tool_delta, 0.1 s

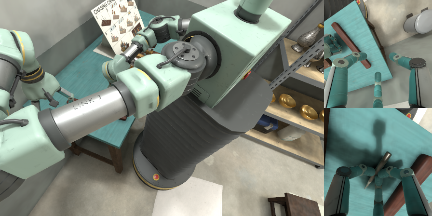R -103 720 476, 3 100 -1, -40 0 -91, 5, tips 0 -16 132, 6 5 132, -5 5 133. L -282 522 304, 6 100 -2, -26 0 -97, 60, tips 0 38 146, 33 -19 147, -33 -19 147. Base. Camera 1522, 15 83 54, 98 -18 0

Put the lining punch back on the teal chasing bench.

R500500500500500500495t500500499i499500500m501500500 L500500500500500500499t500500500i499500500m500500500 B500500500
